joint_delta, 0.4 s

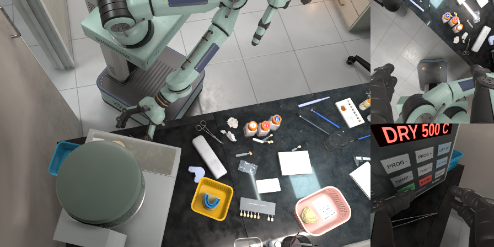R joints -44 96 -73 140 51 14 148, 275 -504 75, -30 -79 -53, -93 36 0, 72, tips 0 -47 176, 15 47 178, -15 48 178. L joints -41 32 -7 77 -44 101 97, 532 -24 434, 0 0 -100, 0 -100 0, 152, tips 0 92 177, 15 -91 178, -15 -91 178. Torso joints 499. Camera 638 -773 1271, -16 33 -93, 84 53 5

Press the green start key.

R500502500500500502501504t500496500i500501500m500500500
